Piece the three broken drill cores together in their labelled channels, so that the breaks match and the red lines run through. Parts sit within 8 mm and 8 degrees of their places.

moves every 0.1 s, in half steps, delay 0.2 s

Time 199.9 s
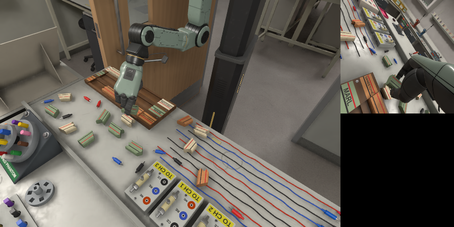C546 R469637391483599504475500403016t519532648i520581650m508554576r487551568e535604479

R530510557503534500500
R528514558501534499500
R525518553500532500500
R522522544500526500500
R516522533500520500500
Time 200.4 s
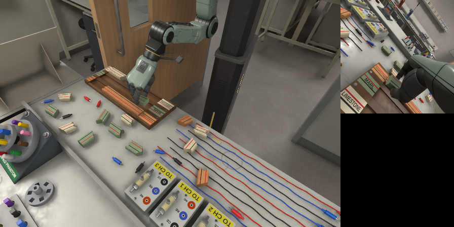C546 R478640408486599509444500417016t519532648i520581650m508554576r487551568e548601496

R508518518501512501500
R503512506
hold
R500500500501500499500
hold
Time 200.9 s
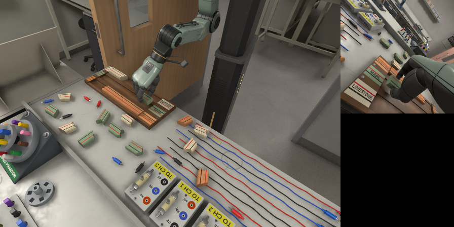C546 R481644414487598511434500425016t519532648i520581650m508554576r487551568e551598505

hold
R500508500500500503500
R501518501500502506500
R503524500499502504500
R500524500
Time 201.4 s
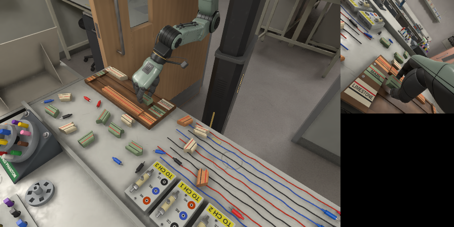C546 R481646414486598512434500425016t519532648i520581650m508554576r487551568e551598505

R501518501
R504512498
R504506496
R504502496t502512497i502488497r500501500
R503502497t501504499i501496499
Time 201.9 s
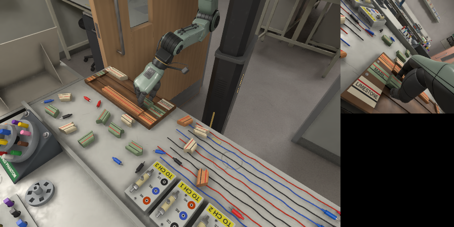C546 R481651414485598512433498425016t519532648i520581650m508554576r487551568e551598506

R501504499t500499500i500501500r500499500
Rr500499500
Rt501499500
Rt501499500i500501500
Rt501496500i499502500
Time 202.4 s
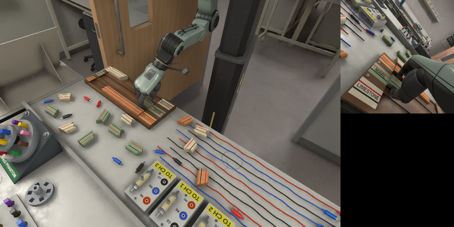C546 R482651413485598511433498425018t518531648i520583650m508554576r487551568e550598506

Ri500503500
Rt502496501i500501500
Rt502497501
Rt502497501i500499500
R501502501t502497500
Rt502497500
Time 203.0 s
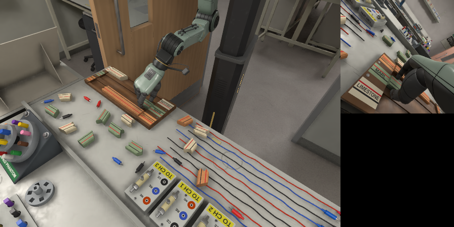C546 R482651413485598511433498425022t519529648i520585650m508554576r487551568e550598506

R501492501t502497500
R500478500
R487464485t500499500i500501500m500499504r500499504
R470456462500498500500t499500500i500502500m500500507r500499506
R453462441501496499500t499499500m500500507r500499507
R444476428501496499500m500500507r500499507
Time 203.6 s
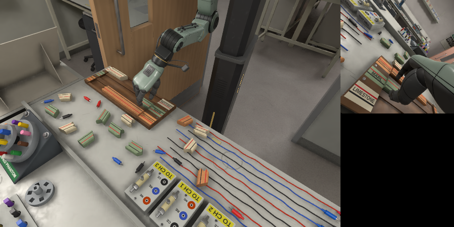C546 R480645411485598511434498425024t521526648i520585650m508553579r487550570e550599505

R440486424501496499500i500501500m500500503r500499505
R440492424499494499500m500500503r500500504
R441500425499496499500m500500503r500500502
R444504428499496499500
R452508437
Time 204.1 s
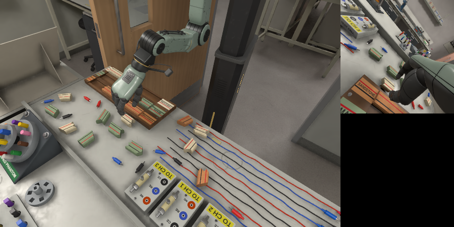C546 R464641391486598511437500422026t520525648i520587650m508553587r487549579e537604482

R461514451500496500500m500500501
R476514470
R491510489
R499506499
R501502501
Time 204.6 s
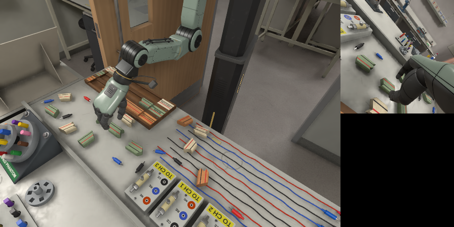C546 R454644377487598512439501421026t520525648i520587650m508553589r487548580e526603466

hold
hold
R501516499
R501532499
R501540501
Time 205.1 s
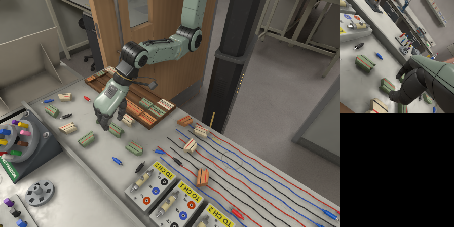C546 R454644377486598511439500421026t520525648i520587650m508553589r487548580e526603466

R501538501t500501500i500498500
R500528500t500504500i500495500
R500516500
Rt499504500i500495500
Rt499503500i500495500
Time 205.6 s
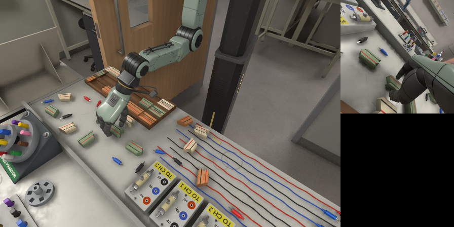C546 R454654377486598511439501421022t520527648i520584650m508553589r487548580e526603467

Rt500503500i501495500
R500500500t500502500i500497499
R500498500t501508499i501492498m500500498r500500497
R500486500t502515497i502486496m500500496r500500496
R502470507t502516496i503485496
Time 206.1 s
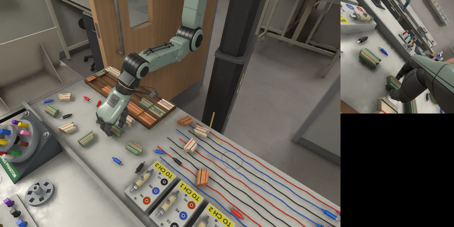C546 R454654377486598511439500421018t519529649i520581650m508553589r487548580e527603468

R510456531t501517496i502483496m500500496r500500497
R520450559500502500500m500500496r500500497
R529458581500504500500t501516496m500500496r500500497
R533472592500504500500m500500496r500500497
R533484598500504500500m500500496r500501497
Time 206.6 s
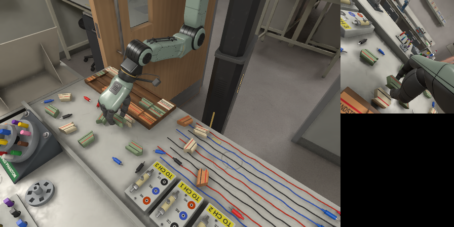C546 R457644386486598511438500421016t519531649i520580650m508553583r487549574e530604472

R533492598501504499500
R533498595501504499500m500501497r500501497
R530504592
R526512578503504500500
R521516557m500500499r499502499
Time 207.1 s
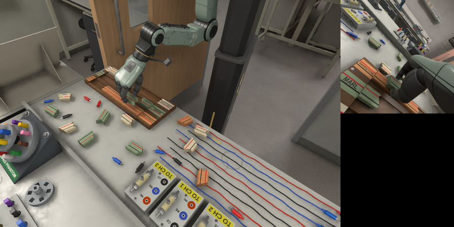C546 R466641412487599510436499423017t519531649i520580650m509554577r487550569e547602491

R510514531
R502510513500500500500
hold
hold
hold
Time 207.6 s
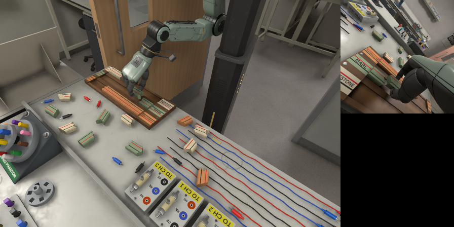C546 R470644423487599511435500424017t519531649i520580650m509554576r486552568e558599498

R501508499500502500500
R501518499
R501524499
R501524499
R501518499
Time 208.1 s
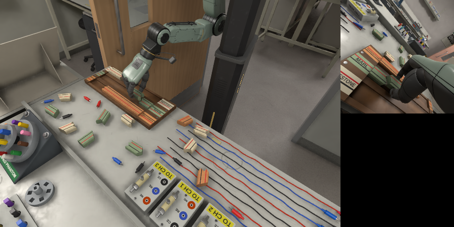C546 R470647423487599511434500425017t519531649i520580650m509554576r486552568e558598498

R501512499
R504506498
R506502497t502512497i502488497
R504502496t501504499i501496499
Rt500499500i500501500
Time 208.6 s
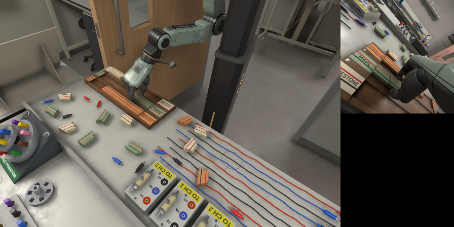C546 R470651422487599511434500425017t519531649i520580650m509554576r486552568e558598499

R501502499
Ri500501500
Rt501500500i500501500
Rt501498500i500503500
Rt501496500i500505500
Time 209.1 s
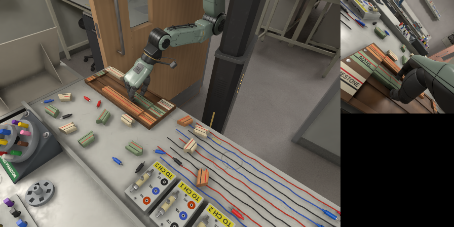C546 R471651422487599511434499425020t519528649i520581650m509554576r486552568e558598499

Rt500495500i499506500
Rt500496500
Ri499504500
Rt501498500
R499492499t501499500
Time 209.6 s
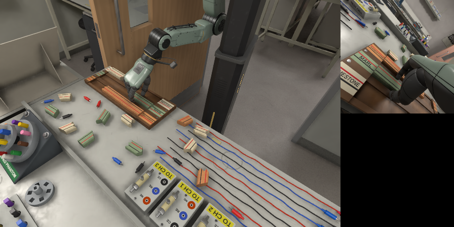C546 R471651422487599511434500425026t519524649i520585650m509554576r486552568e558598499

R499476499m500499503r500499503
R491464489500490500500t500502500i500499500m499499514r501497512
R480462474500478500500t500501500i500501500m499499508r501498507
R473468462500470500500i501500500m500500508r500499507
R470480456500466500500t500501500i500501500
R467488456499464499500i500499500r500499503
